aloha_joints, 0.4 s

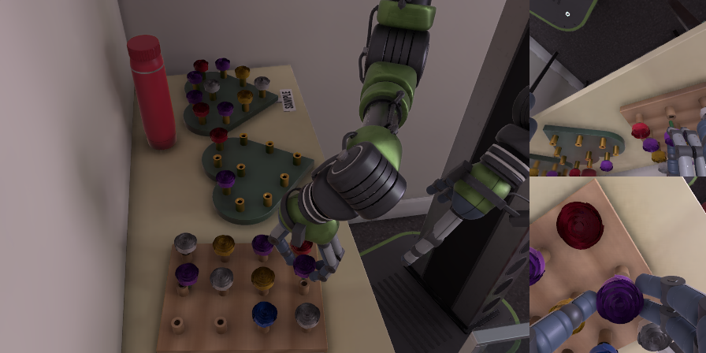R joints -43 15 85 -41 -103 -90, 472 49 91, 0 0 -100, -57 82 0, 28, tips 0 -23 145, 12 23 146, -12 22 146. L joints -28 -42 143 -25 -62 -109, 298 119 165, 21 -37 -91, 86 50 0, 126, tips 0 75 145, 12 -74 147, -12 -74 147. Torso joints 680. Base. Camera 746 409 744, -34 -61 -71, -87 49 0
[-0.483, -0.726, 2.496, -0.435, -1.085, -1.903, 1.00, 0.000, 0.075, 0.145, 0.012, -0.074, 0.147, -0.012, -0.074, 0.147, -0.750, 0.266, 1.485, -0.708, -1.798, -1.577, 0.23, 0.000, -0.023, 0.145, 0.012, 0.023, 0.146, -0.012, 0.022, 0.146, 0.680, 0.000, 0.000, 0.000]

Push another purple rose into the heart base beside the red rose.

[-0.483, -0.726, 2.496, -0.435, -1.084, -1.904, 1.00, 0.000, 0.075, 0.145, 0.012, -0.074, 0.147, -0.012, -0.074, 0.147, -0.599, 0.142, 1.761, -0.730, -1.844, -1.772, 0.10, 0.000, -0.019, 0.144, 0.012, 0.020, 0.145, -0.012, 0.018, 0.146, 0.680, 0.000, 0.000, 0.000]
